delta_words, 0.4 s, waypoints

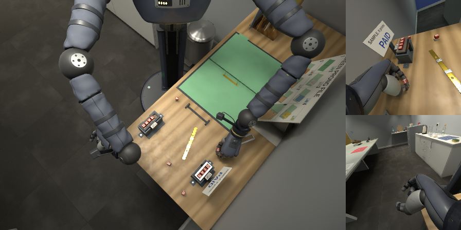R -313 805 180, -66 72 -21, -31 0 95, 22, tips 15 21 124, 15 72 126, 6 44 74, -10 40 66, -21 39 60. L 201 954 193, -22 97 6, 26 0 97, 2, tips 15 -33 124, 16 -57 125, 6 -43 71, -10 -40 63, -21 -39 57. Base. Camera 981, -1 93 36, 100 1 0

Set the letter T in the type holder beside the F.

R right 0 tipaway 0 open 1t500501500i500500500m500501500r500500499l500500499 L left 20 up 35 away 10 ccw 5 close 2t502486495i502512495m500500496r500500496l501499498 B500500500
